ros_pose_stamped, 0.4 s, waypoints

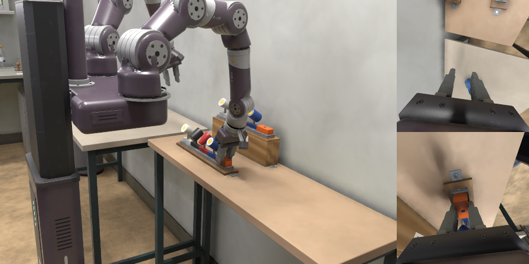R 413 -35 42, 1 38 -93, -100 0 0, 27. L 444 442 240, 28 19 -94, -96 2 -28, 37. Base. Camera -289 -1058 507, 48 83 -29, 87 -50 3
right_pose: {position: {x: 0.4126, y: -0.0354, z: 0.0415}, orientation: {x: -0.693, y: 0.695, z: 0.134, w: 0.137}}
right_gripper: {position: 0.0265}
left_pose: {position: {x: 0.4438, y: 0.4422, z: 0.2399}, orientation: {x: -0.699, y: 0.694, z: -0.033, w: 0.167}}
left_gripper: {position: 0.0367}
base: {forward: 0.0000, left: 0.0000, turn_left: 0.000}

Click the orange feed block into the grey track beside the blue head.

right_pose: {position: {x: 0.4117, y: -0.0355, z: 0.0249}, orientation: {x: -0.694, y: 0.695, z: 0.133, w: 0.137}}
right_gripper: {position: 0.0000}
left_pose: {position: {x: 0.4438, y: 0.4419, z: 0.2405}, orientation: {x: -0.699, y: 0.695, z: -0.032, w: 0.167}}
base: {forward: 0.0000, left: -0.0001, turn_left: 0.000}
